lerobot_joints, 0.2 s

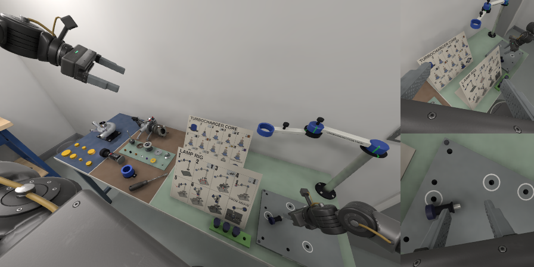R joints 63 37 -97 94 -42 -31 -93, 550 -202 108, 36 19 -91, 69 -72 12, 54. L joints 64 101 -25 107 -69 43 -107, 401 496 645, 58 -60 -55, -75 -65 -9, 110. Torso joints 940. Base. Camera 124 41 823, 65 36 -67, 49 -87 0
{"right_j1.pos": 63.4, "right_j2.pos": 36.6, "right_j3.pos": -97.3, "right_j4.pos": 93.8, "right_j5.pos": -42.3, "right_j6.pos": -31.1, "right_j7.pos": -92.7, "right_grip.pos": 49, "left_j1.pos": 64.0, "left_j2.pos": 100.7, "left_j3.pos": -24.6, "left_j4.pos": 107.3, "left_j5.pos": -69.2, "left_j6.pos": 43.1, "left_j7.pos": -106.6, "left_grip.pos": 100, "t1.pos": 939.7, "forward.pos": 0.0, "left.pos": 0.0, "turn_left.pos": 0.0}

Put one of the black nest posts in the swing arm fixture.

{"right_j1.pos": 65.2, "right_j2.pos": 34.2, "right_j3.pos": -99.4, "right_j4.pos": 93.0, "right_j5.pos": -45.8, "right_j6.pos": -30.2, "right_j7.pos": -97.2, "right_grip.pos": 49, "left_j1.pos": 64.0, "left_j2.pos": 100.7, "left_j3.pos": -24.5, "left_j4.pos": 107.3, "left_j5.pos": -69.2, "left_j6.pos": 43.1, "left_j7.pos": -106.6, "left_grip.pos": 100, "t1.pos": 939.7, "forward.pos": 0.0, "left.pos": 0.0, "turn_left.pos": 0.0}
